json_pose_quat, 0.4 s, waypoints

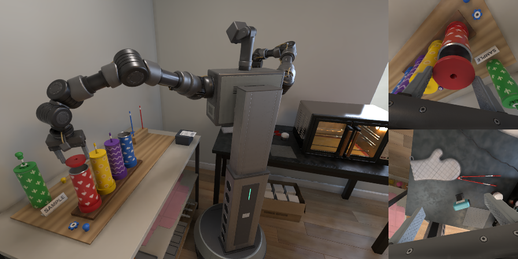R 564 -387 1185, 0 0 -100, 0 -100 0, 110. L -150 809 1121, 24 3 -97, -13 99 0, 74. Base. Camera -848 479 1532, 88 -21 -43, -23 -97 0
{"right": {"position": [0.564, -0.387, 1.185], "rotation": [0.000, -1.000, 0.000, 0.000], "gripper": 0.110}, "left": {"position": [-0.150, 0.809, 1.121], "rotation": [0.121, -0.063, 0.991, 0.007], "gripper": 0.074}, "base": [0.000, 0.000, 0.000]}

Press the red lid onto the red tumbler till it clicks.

{"right": {"position": [0.564, -0.386, 1.185]}, "left": {"position": [-0.156, 0.806, 1.117], "rotation": [0.121, -0.030, 0.992, 0.003], "gripper": 0.055}}
